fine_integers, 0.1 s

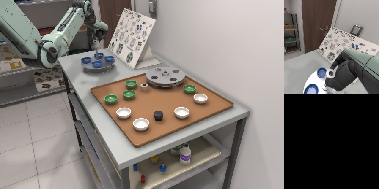R 679 356 168, 0 35 -94, 100 8 3, 17, tips 19 31 149, 20 80 150, 8 54 75, -13 52 68. Base. Camera -34 -709 562, 61 61 -51, 69 -72 -3
67930,35640,16756,-19430,-21233,-3804,1734,1932,3075,14855,2016,8014,15000,821,5424,7545,-1350,5157,6759,0,0,0

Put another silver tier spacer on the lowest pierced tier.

67884,35582,16318,-19435,-21232,-3806,212,2002,3983,14660,2120,7100,14794,823,5428,7538,-1349,5166,6761,0,0,2
